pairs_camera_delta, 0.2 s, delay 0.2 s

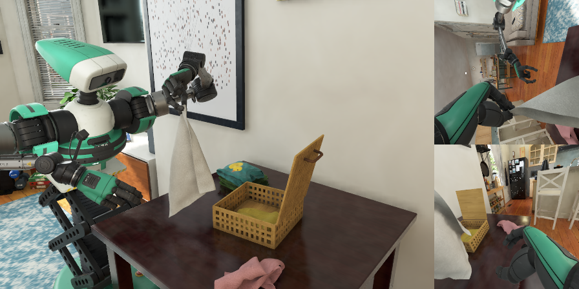R -238 141 933, 54 50 68, 74 10 -66, 46, tips 15 16 125, 24 77 126, 6 77 126, -10 40 66, -22 39 59. L -108 -108 1014, 34 81 -47, 88 -10 46, 0, tips 13 -39 125, 25 -47 125, 7 -47 125, -10 -43 56, -22 -42 51. Camera 1352, -3 -95 -32

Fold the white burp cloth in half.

R: position x=+0 y=+0 z=+0 grip=+1 thumb thumb_x=+0 thumb_y=+0 thumb_z=-1 index index_x=+1 index_y=+0 index_z=+0 middle middle_x=+0 middle_y=+0 middle_z=+0 ring ring_x=+0 ring_y=+0 ring_z=+0 little little_x=+0 little_y=+0 little_z=+0 | L: position x=-3 y=+0 z=+2 rotation rx=+0.2 ry=+14.0 rz=+2.6 thumb thumb_x=+4 thumb_y=-21 thumb_z=-8 index index_x=-4 index_y=+8 index_z=-3 middle middle_x=-2 middle_y=+8 middle_z=-4 ring ring_x=+0 ring_y=+0 ring_z=+0 little little_x=+0 little_y=+0 little_z=+0
